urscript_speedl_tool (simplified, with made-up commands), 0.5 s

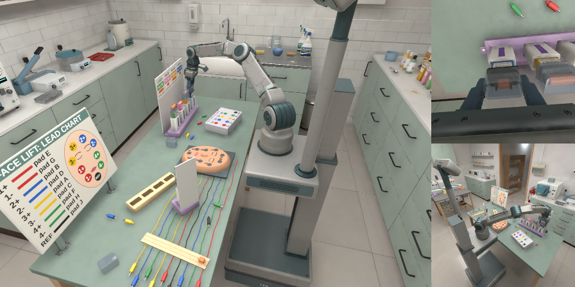R -166 652 1533, -17 99 4, -26 0 -97, 56. Base. Camera 831, -1 58 81, 100 1 0

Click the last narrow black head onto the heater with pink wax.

speedl(in_tool([-0.002, 0.000, -0.010, 0.00, 0.00, 0.00]), a=5)
rq_move(102)
set_base([0.000, 0.000, 0.000])
